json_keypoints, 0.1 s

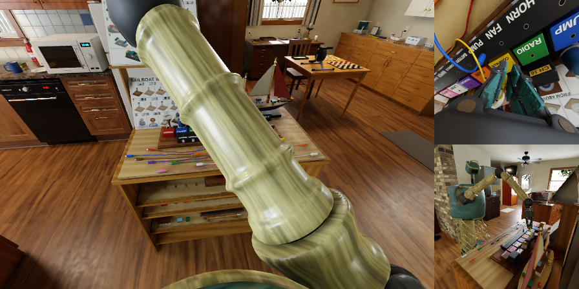R 871 -381 112, 14 -31 -94, 95 31 4, 11. Base. Head -29 39. Camera 125 -43 619, 67 -38 -64, -49 -87 0
{"arm": {"points": [853.9, -343.0, 224.9, 856.5, -385.4, 111.6, 885.8, -375.8, 113.0]}, "base": [0.0, 0.0, 0.000], "head": [-0.514, 0.689]}

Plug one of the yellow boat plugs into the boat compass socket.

{"arm": {"points": [854.2, -343.0, 213.3, 861.9, -383.7, 100.2, 881.3, -377.4, 101.1]}, "base": [0.1, 0.0, 0.000]}
